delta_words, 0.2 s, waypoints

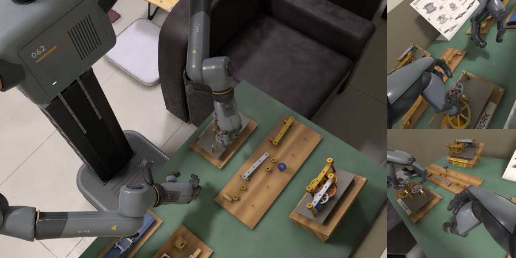R -102 1095 420, 7 74 67, 95 16 -28, 30, tips 17 23 123, 26 70 125, 6 70 125, -15 71 121. L 19 1079 553, -7 100 -3, -38 0 93, 26, tips 17 -17 107, 27 -75 109, 6 -44 75, -13 -40 66. Base. Camera 1158, -6 88 47, 100 7 0

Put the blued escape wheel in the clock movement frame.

R right 0 tipaway 0 open 1t500500500i500500500m500499500r500500500 L right 7 up 29 near 4 ccw 1 close 5t500496500i500504500m500500500r500500500 B500500500
